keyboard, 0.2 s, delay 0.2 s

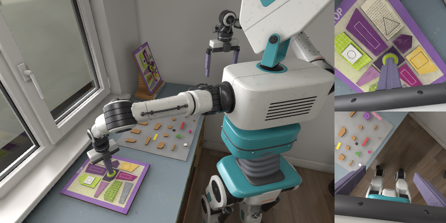R 259 439 935, 0 100 0, 98 0 20, 128. L -311 790 601, 0 100 0, 77 -1 64, 0. Base. Camera 1590, -2 59 81, 100 4 0

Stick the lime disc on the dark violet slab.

L> f7
